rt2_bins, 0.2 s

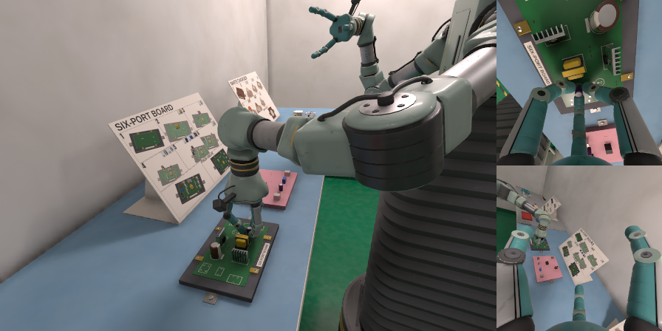R 445 -147 440, 43 90 -7, 90 -43 -6, 142, tips 0 -82 147, 71 41 147, -71 41 147. L 477 405 31, 0 0 -100, 93 38 0, 13, tips 0 14 146, 13 -8 146, -12 -7 147. Base. Camera 242 839 420, 42 -80 -42, -90 -44 -6

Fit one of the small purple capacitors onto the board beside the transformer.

0 128 128 128 128 128 128 0 128 128 128 128 128 128 128 128 128 128 128 128 128 128 128 225 128 128 128 128 128 128 127 128 128 128 128 128
